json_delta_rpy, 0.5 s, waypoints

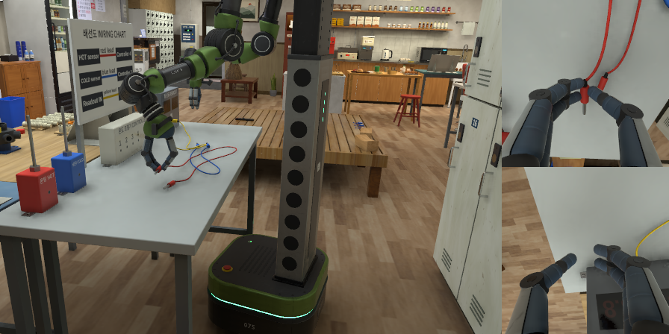R 491 -217 108, 0 0 -100, -20 98 0, 25, tips 0 -22 146, 12 20 147, -12 20 147. L 189 552 60, -1 2 -100, -97 -23 0, 6, tips 0 12 145, 12 -11 146, -12 -12 146. Base. Camera -478 1532 437, 34 -89 -31, -93 -37 3

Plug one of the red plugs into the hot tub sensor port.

{"right": {"position": {"x": 1.0, "y": -2.6, "z": -1.3}, "rotation": {"roll": 0.2, "pitch": 0.1, "yaw": 0.0}, "grip": 0.19, "thumb": {"thumb_x": 0.0, "thumb_y": -0.1, "thumb_z": 0.1}, "index": {"index_x": 0.0, "index_y": -0.3, "index_z": -0.1}, "middle": {"middle_x": 0.0, "middle_y": 0.4, "middle_z": 0.1}}, "left": {"position": {"x": 0.9, "y": -2.5, "z": 1.3}, "rotation": {"roll": 0.1, "pitch": 0.1, "yaw": 0.0}, "grip": 0.00, "thumb": {"thumb_x": 0.0, "thumb_y": -14.8, "thumb_z": -7.0}, "index": {"index_x": 0.0, "index_y": 9.8, "index_z": -4.3}, "middle": {"middle_x": 0.0, "middle_y": 11.4, "middle_z": -4.8}}, "base": {"forward": -19.3, "left": 24.5, "turn_left": -4.2}}
